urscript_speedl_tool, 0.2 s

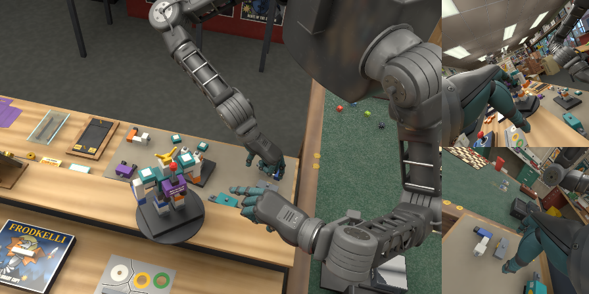R 176 883 696, 1 100 -1, 90 -2 -44, 58, tips 15 -3 125, 15 96 125, 6 43 74, -10 40 66. L 104 687 435, -43 79 43, 70 60 -38, 72, tips 15 12 123, 15 -106 124, 6 -43 75, -10 -40 67. Base. Camera 979, 4 75 66, 100 -6 0

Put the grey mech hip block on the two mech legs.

speedl(in_tool([0.011, 0.051, 0.090, 0.04, 0.03, -0.07]), a=5) # right
rq_move(103) # right
set_thumb([0.000, 0.000, 0.000]) # right
set_index([0.000, 0.000, 0.000]) # right
set_middle([0.000, 0.000, 0.000]) # right
set_ring([0.000, 0.000, 0.000]) # right
speedl(in_tool([0.089, -0.010, 0.155, 0.39, 0.36, 0.74]), a=5) # left
rq_move(64) # left
set_thumb([0.000, 0.000, 0.000]) # left
set_index([0.000, 0.000, 0.000]) # left
set_middle([0.000, 0.000, 0.000]) # left
set_ring([0.000, 0.000, 0.000]) # left
set_base([0.000, 0.000, 0.00])
